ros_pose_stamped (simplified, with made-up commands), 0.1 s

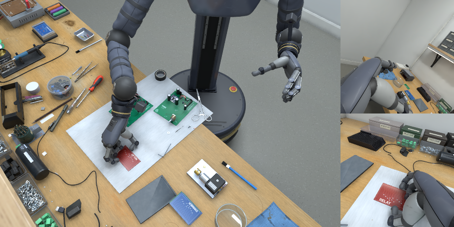R 644 -316 1, 32 33 -89, 72 -69 0, 28, tips 16 18 107, 16 78 108, 6 45 65, -10 42 57, -22 41 52. L 484 114 202, 59 -79 -19, -81 -55 -21, 96, tips 15 12 123, 21 -106 124, 4 -106 125, -13 -107 122, -28 -104 102. Camera 1020 -161 795, -57 -2 -82, -4 100 1
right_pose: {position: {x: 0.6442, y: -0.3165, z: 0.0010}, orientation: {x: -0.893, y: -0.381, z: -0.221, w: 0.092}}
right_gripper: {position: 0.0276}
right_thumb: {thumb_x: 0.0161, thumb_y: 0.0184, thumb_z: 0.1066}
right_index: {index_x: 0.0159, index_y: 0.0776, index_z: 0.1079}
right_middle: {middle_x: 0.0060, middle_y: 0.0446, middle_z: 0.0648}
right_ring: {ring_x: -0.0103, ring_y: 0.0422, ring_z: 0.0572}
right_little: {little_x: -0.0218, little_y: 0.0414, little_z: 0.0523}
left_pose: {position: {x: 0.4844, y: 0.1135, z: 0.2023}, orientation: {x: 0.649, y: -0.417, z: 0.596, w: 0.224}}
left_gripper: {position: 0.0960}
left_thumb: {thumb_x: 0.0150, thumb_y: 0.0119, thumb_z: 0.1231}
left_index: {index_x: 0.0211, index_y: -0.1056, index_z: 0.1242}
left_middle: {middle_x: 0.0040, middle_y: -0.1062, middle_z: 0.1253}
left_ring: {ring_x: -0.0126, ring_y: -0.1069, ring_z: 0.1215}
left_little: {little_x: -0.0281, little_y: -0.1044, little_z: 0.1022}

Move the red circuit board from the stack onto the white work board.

right_pose: {position: {x: 0.6440, y: -0.3165, z: 0.0008}, orientation: {x: -0.894, y: -0.380, z: -0.219, w: 0.092}}
right_gripper: {position: 0.0132}
right_thumb: {thumb_x: 0.0151, thumb_y: 0.0205, thumb_z: 0.1056}
right_index: {index_x: 0.0169, index_y: 0.0726, index_z: 0.1069}
right_middle: {middle_x: 0.0060, middle_y: 0.0441, middle_z: 0.0651}
right_ring: {ring_x: -0.0104, ring_y: 0.0424, ring_z: 0.0569}
right_little: {little_x: -0.0215, little_y: 0.0414, little_z: 0.0523}
left_pose: {position: {x: 0.4846, y: 0.1135, z: 0.2020}, orientation: {x: 0.650, y: -0.417, z: 0.595, w: 0.224}}
